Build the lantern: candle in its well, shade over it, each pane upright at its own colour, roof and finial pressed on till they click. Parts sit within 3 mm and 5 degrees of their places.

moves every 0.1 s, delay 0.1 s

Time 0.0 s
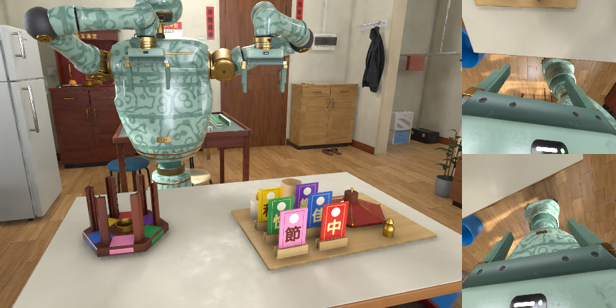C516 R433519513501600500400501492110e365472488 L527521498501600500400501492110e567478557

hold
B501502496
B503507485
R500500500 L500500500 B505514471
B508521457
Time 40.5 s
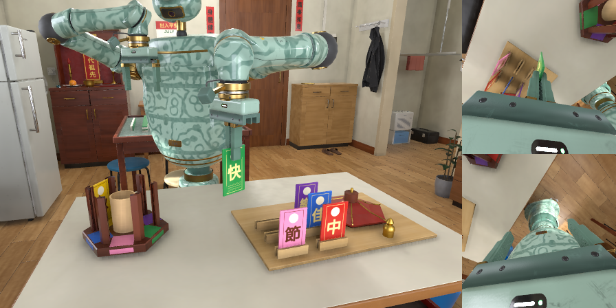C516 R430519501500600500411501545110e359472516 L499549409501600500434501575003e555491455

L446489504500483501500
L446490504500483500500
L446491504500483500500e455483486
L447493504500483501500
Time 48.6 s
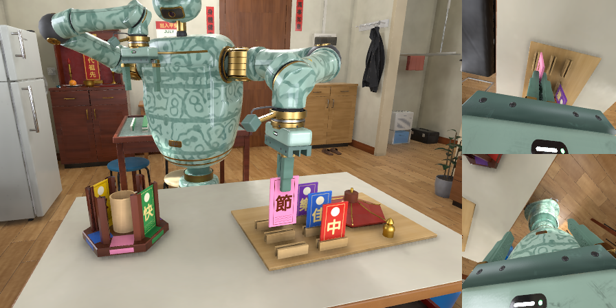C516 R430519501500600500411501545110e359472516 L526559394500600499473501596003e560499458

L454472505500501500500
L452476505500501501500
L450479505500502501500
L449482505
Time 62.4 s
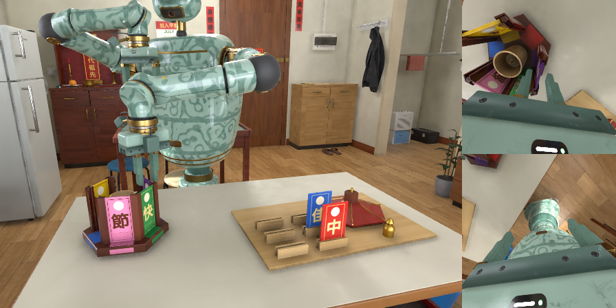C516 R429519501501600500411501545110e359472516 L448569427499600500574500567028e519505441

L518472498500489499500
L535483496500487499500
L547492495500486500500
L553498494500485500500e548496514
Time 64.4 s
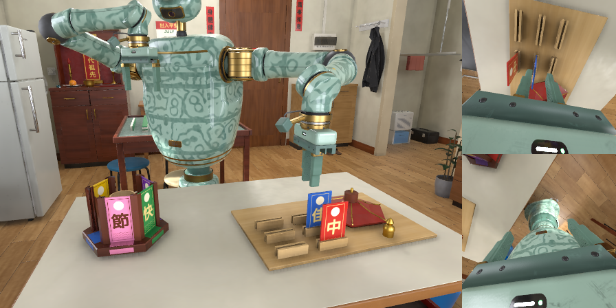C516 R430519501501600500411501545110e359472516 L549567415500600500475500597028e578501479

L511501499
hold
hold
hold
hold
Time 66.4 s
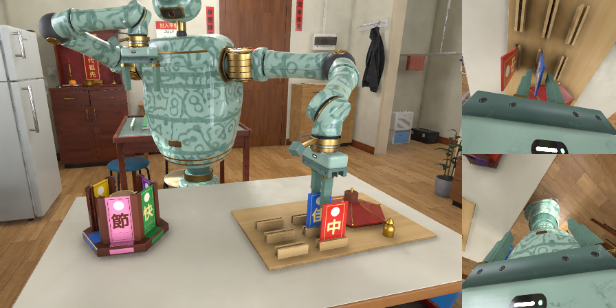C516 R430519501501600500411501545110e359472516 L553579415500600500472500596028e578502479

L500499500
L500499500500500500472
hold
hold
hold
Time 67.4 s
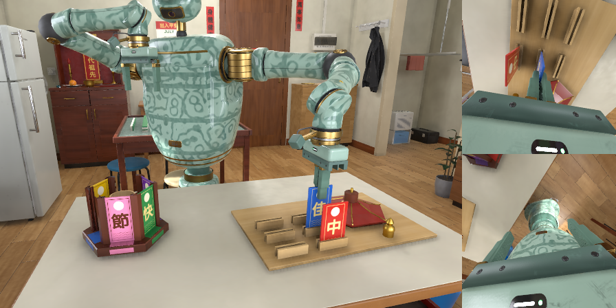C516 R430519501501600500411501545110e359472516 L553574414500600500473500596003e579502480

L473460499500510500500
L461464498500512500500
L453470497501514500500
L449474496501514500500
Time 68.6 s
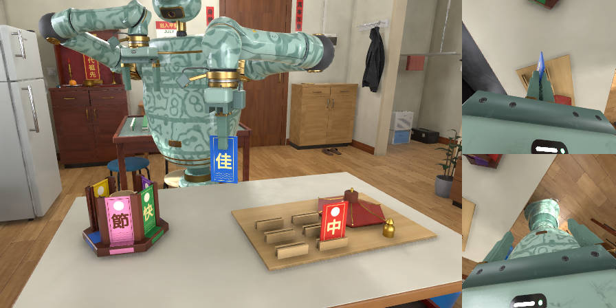C516 R430519501500600500411501545110e359472516 L494544411500600500527500596003e554494454

L444491496500513500500
L444493496499513501500
L444494497499513501500
L444495497499513501500
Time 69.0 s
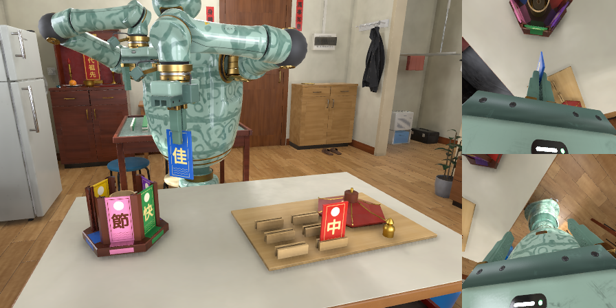C516 R429519501500600500411501545110e359472516 L470540409500600500545500589003e535491445

L443496496499513501500
L443497496499513501500e443497494
L443499496499513500500
L445500496499513500500
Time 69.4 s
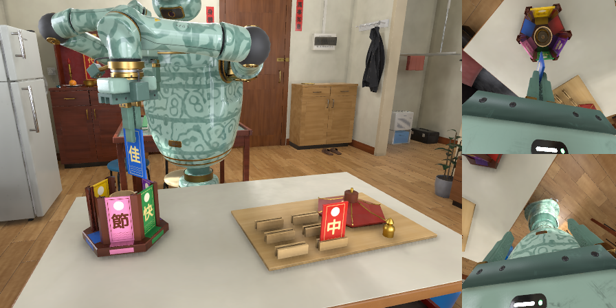C516 R429519501500600500411501545110e359472516 L446539407501600500561499579003e512490441

L452502496499512501500
L461504496499509501500
L473506497499506501500
L485507498499504500500
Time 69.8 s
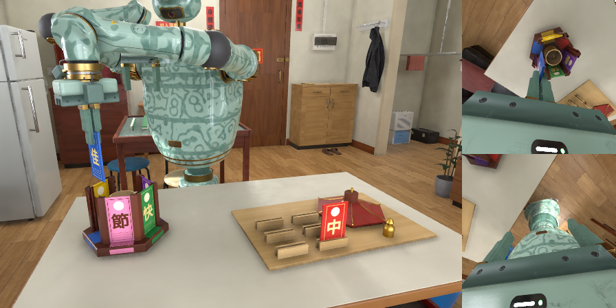C516 R429519501501600500411501545110e359472516 L427540406500600500573499568003e489492444

L494504499
L499501500500501501500
hold
L501499500500500500500
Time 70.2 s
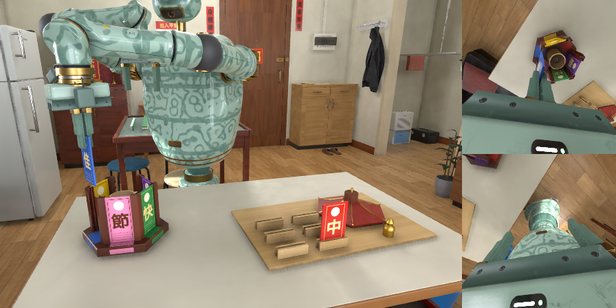C516 R429519501501600500411501545110e359472516 L424542406500600500575500566003e484493446

hold
hold
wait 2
L501499500
hold
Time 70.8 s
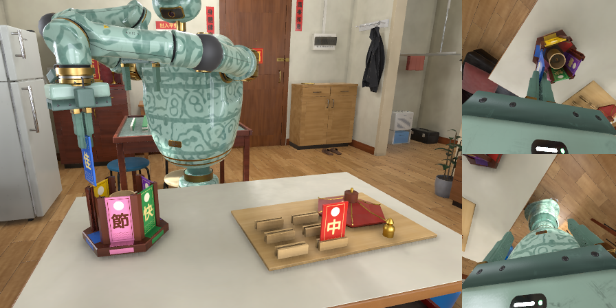C516 R429519501501600500411501545110e359472516 L424542406500600500575500566003e484493446

L501499500
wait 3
L500503502
L501507503
L501511503
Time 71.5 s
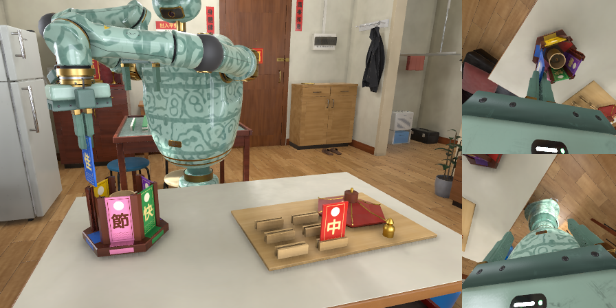C516 R429519501501600500411501545110e359472516 L424543406500600500575500566003e485494445

L500513501
L500514501
L500514501
L500518501
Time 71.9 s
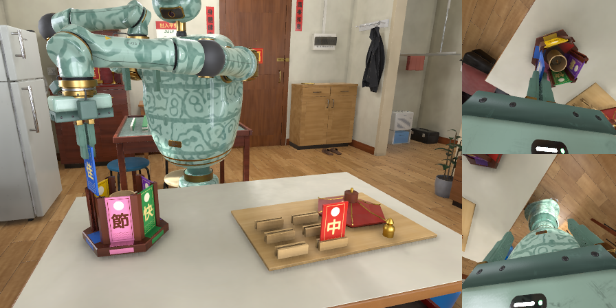C516 R429519501501600500411501545110e359472516 L424549406500600500575500566003e485497445

L500523500
L501533500
L501542500
L501543500
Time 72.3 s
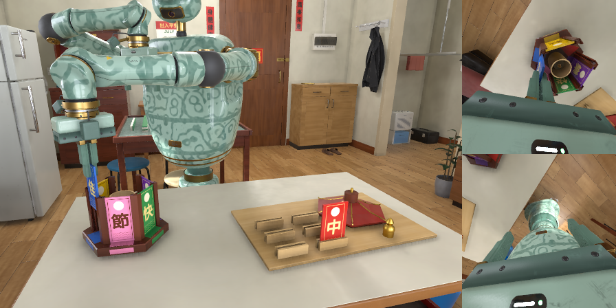C516 R429519501501600500411501545110e359472516 L424561406500600500575500566003e486503445

L500536500e497517503
L500525500e497510502
L500516501500500500525
L500508500
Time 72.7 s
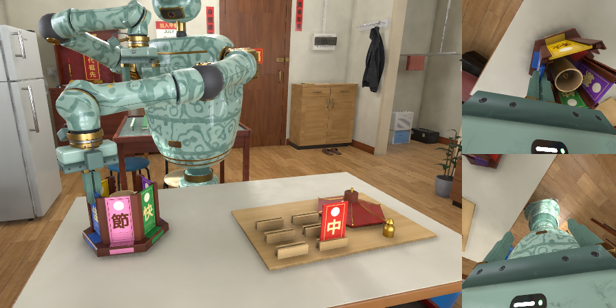C516 R429519501501600500411501545110e359472516 L424575406500600500575500566004e484510446

hold
hold
hold
L501499501
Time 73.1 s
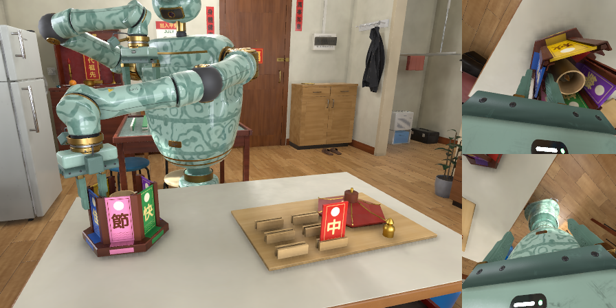C516 R429519501501600500411501545110e359472516 L424576406500600501575500566028e484512446

hold
hold
hold
hold
L500486500
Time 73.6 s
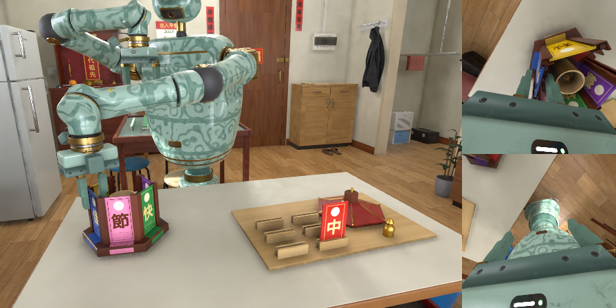C516 R429519501501600500411501545110e359472516 L424576406500600500575500566028e484511446

L500471500
L502457500500496500500
L508452501500491500500
L523456500500488500500
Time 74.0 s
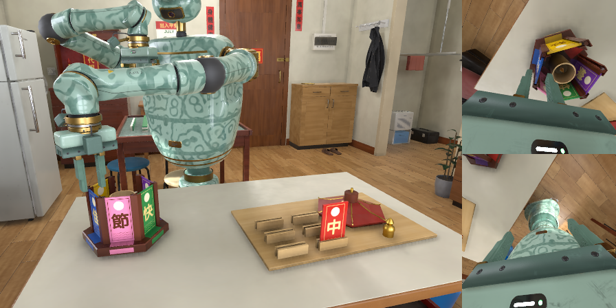C516 R429519501501600500411501545110e359472516 L425563406500600500572500569028e486506445

L539465499500488500500
L551476499501487500500e552481492
L556485499501487500500
L558492499501487499500
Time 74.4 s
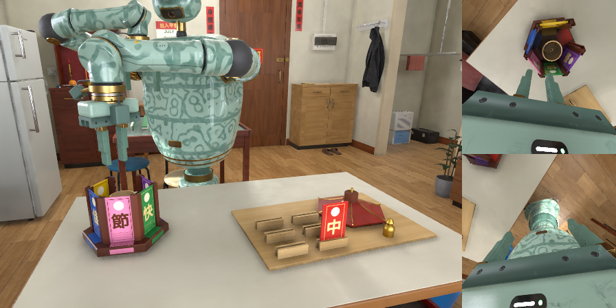C516 R430519501501600500411501545110e359472516 L441549405499600499558501581028e502497441

L559497498501487499500
L559500498501487500500
L559501498501487500500
L558503498501487499500
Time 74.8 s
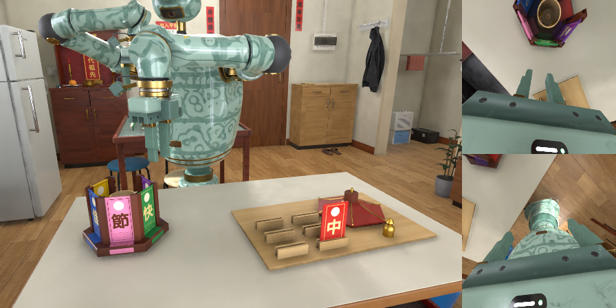C516 R429519501501600500411501545110e358472516 L466548404499600500542501591028e525495442

L558505498501487499500
L558507498500487500500
L558508498500487500500
L557509498500487499500
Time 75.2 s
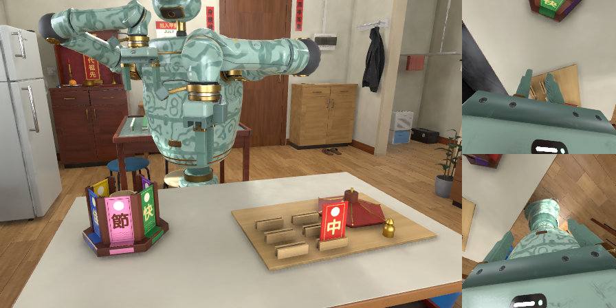C516 R429519501501600500411501545110e358472516 L490550403499600499524501597028e544496448

L556510498501488499500
L556511498500488500500
L557511498500487500500
L556512498500487500500
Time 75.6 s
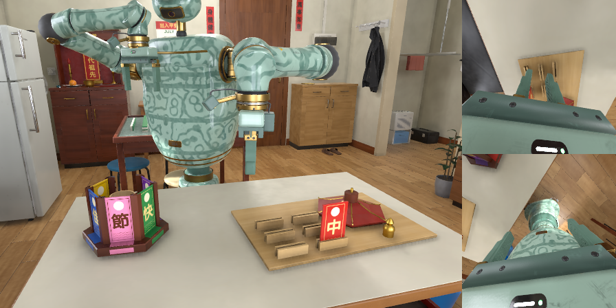C516 R429519501501600500411501545110e359472516 L514555402499600500506500600028e559499457

L556513498500487499500
L555514498500487499500
L555515498500487499500
L553515497500488500500
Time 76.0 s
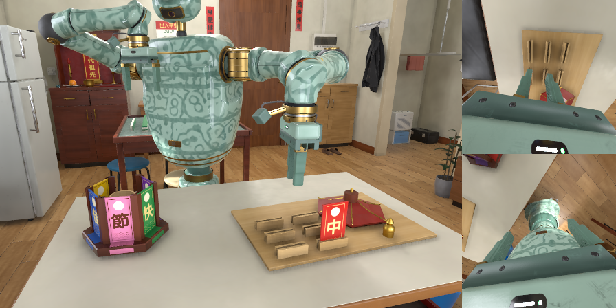C516 R429519501501600500411501545110e359472516 L538561401500600500487500599028e568501465

L548515498500489500500
L536512499499492499500
L524508499499494499500
L512503499
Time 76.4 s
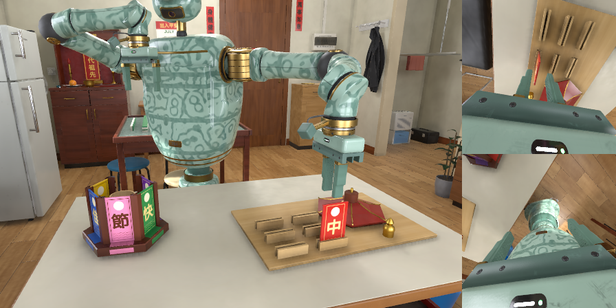C516 R430519501501600500411501545110e359472516 L556567400500600500473500596028e572502470

hold
hold
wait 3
L499500501
hold
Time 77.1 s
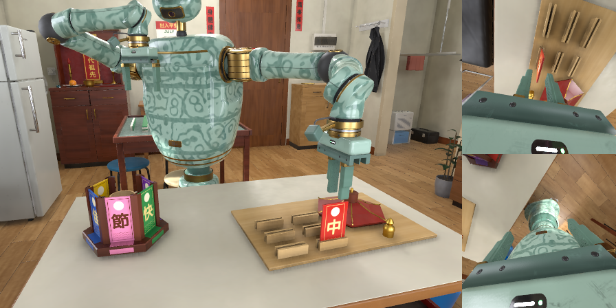C516 R430519501501600500411501545110e359472516 L558567400500600500471500596028e572502470

hold
hold
L500506501
L499514502
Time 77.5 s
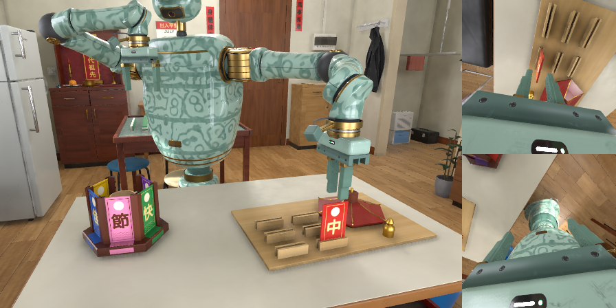C516 R430519501501600500411501545110e359472516 L557568400500600500471500596028e572502470

L499521502
L499523501
L500519500
L500512501
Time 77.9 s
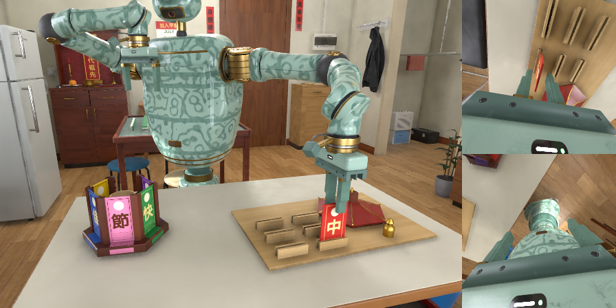C516 R430519501501600500411501545110e359472516 L557577400500600500471500596028e572504470

L500505501
hold
hold
L500499500500500500472
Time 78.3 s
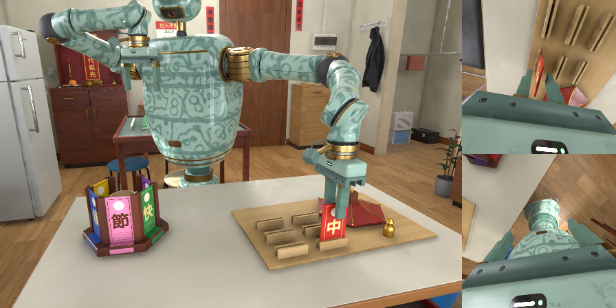C516 R430519501501600500411501545110e359472516 L557579401500600500471500596028e571505469

hold
hold
hold
L500498501
L500490501
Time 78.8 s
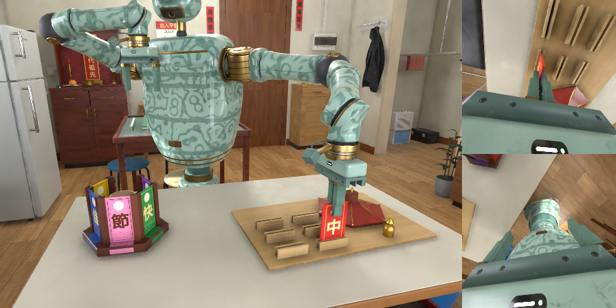C516 R430519501501600500411501545110e359472516 L557579400500600500471500596003e571505469

L499480500
L497468501500501500500
L492458502
L481455506
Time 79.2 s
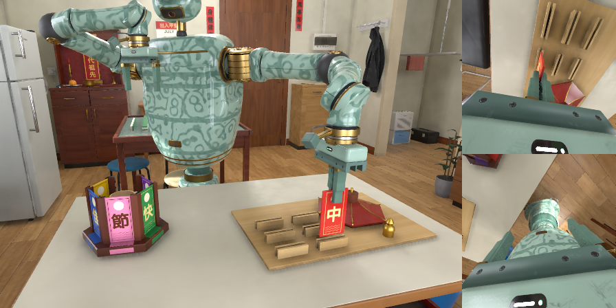C516 R430519501501600500411501545110e359472516 L556569401500600500472501596003e572503470

L469457509501501500500
L459463512
L452470513501501500500
L448477514501501500500
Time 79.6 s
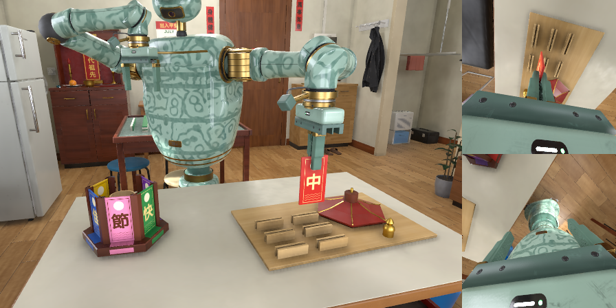C516 R429519501501600500411501545110e359472516 L543552404501600499473501596003e573500471

L446482515501501501500
L445486515501502501500
L444488515e483495482
L444491516e480492480
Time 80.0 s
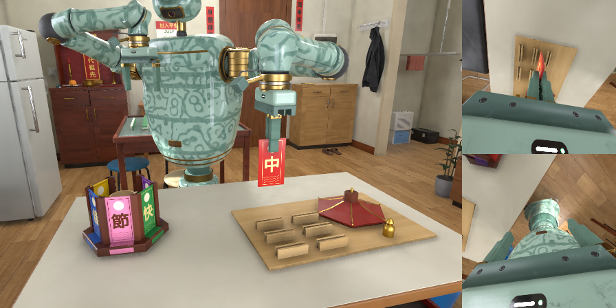C516 R430519501500600500411501545110e359472516 L520545410500600500475500597003e568499466

L445493516500501500500
L444494516
L444495515501501500500
L444496515
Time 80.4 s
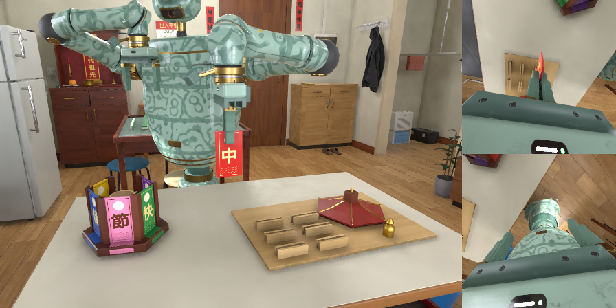C516 R430519501500600500411501545110e359472516 L497542417501600500476501597003e559496457

L445497515500502501500
L445498516
L445498516
L444499515500501500500
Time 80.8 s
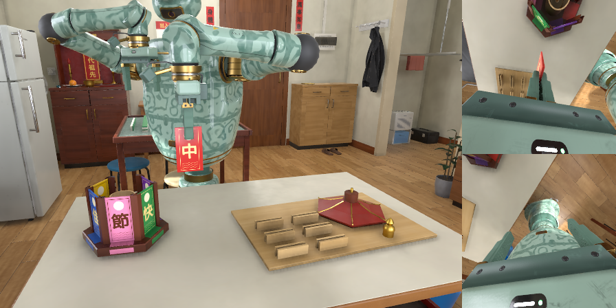C516 R430519501500600500411501545110e359472516 L473541423500600500478500597003e543494448

L444500515
L445500515500501501500
L447500514500501501500
L453500512
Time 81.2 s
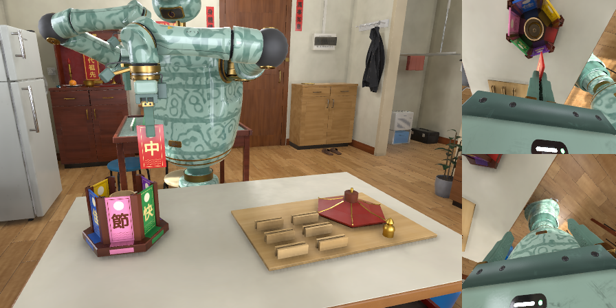C516 R429519501500600500411501545110e359472516 L450541429501600500479500598003e523491442

L461500511500501501500
L472500508
L483500505
L492500502
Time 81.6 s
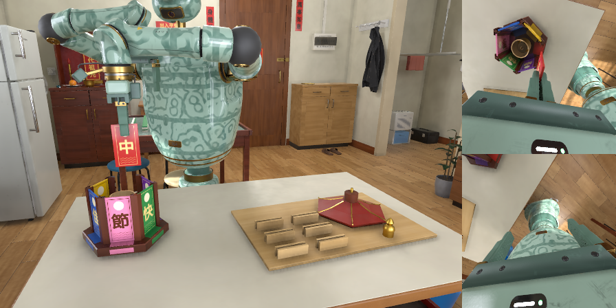C516 R429519501501600500411501545110e359472516 L435541433500600500480500598003e507490441

hold
hold
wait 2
L500503498
L499507497499501500500
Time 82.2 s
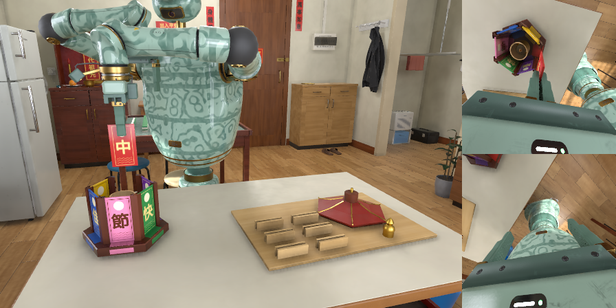C516 R429519501501600500411501545110e359472516 L433542434500600500480500598003e505490441

L499511498
L500512500
L501513500
L501514500
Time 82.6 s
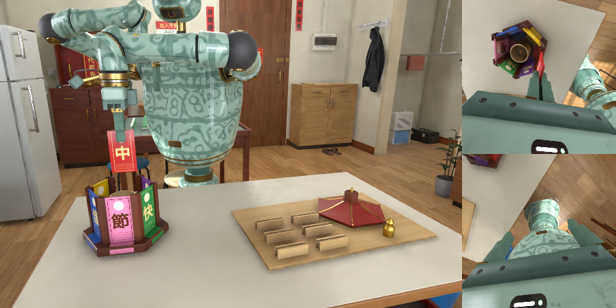C516 R429519501501600500411501545110e359472516 L433546433500600499481501598003e505493441

L500517500
L500523500
L500534500
L500543500
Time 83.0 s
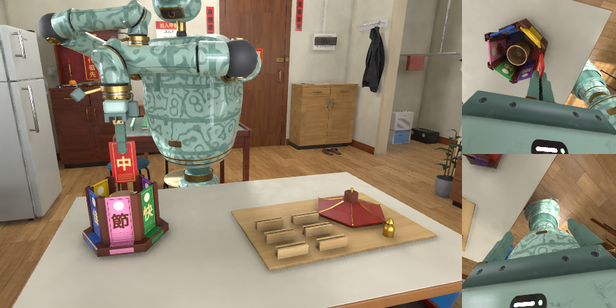C516 R429519502501600500411501545110e359472516 L433554433500600500481500598003e505498441

L500543500
L500537500
L501527500
L501517500500500500525
